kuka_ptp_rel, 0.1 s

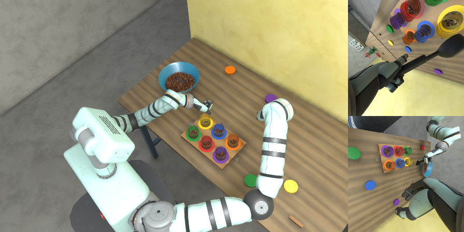R joints 82 54 -41 77 120 -104 -50, 618 -216 328, 61 -20 -77, -23 88 -41, 26, tips 13 20 104, 17 59 105, 4 59 105. L joints 40 17 -19 114 48 -84 -67, 573 63 234, 98 6 -21, 4 91 42, 0, tips 55 -80 66, 19 -34 51, 4 -35 46. Torso joints 266. Base. Camera 58 -500 1292, 26 49 -83, 76 -63 -13

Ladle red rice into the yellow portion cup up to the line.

R: PTP_REL {A1 -0.04, A2 0.05, A3 0.02, A4 0.04, A5 0.02, A6 0.01, A7 -0.01}
R: GRIP(26.0)
L: PTP_REL {A1 -0.86, A2 2.62, A3 2.98, A4 -0.21, A5 2.20, A6 1.07, A7 0.18}
